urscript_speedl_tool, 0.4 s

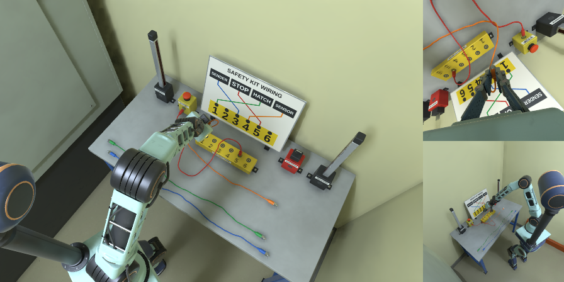R -11 1061 626, 20 83 52, -68 -26 68, 13. Base. Camera 2088, 1 89 46, 100 -1 0

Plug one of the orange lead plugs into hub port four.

speedl(in_tool([-0.037, -0.181, 0.068, 0.10, -0.30, -0.54]), a=5)
rq_move(255)
set_base([0.000, 0.000, 0.000])
